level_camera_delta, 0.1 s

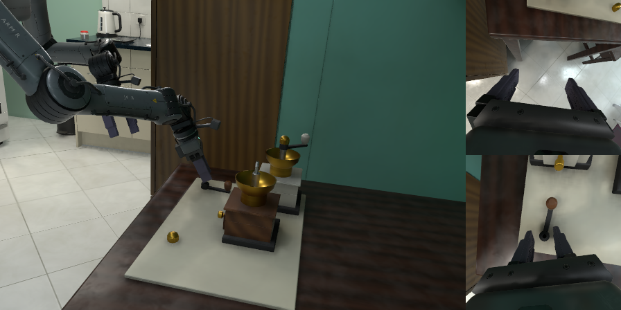R -43 476 1073, 44 90 3, 9 -1 -100, 40. L -303 396 1172, 37 88 -29, -37 -15 -92, 94. Camera 1281, 3 36 93, 100 -8 0

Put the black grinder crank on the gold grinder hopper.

R503521500500500500501 L500500500
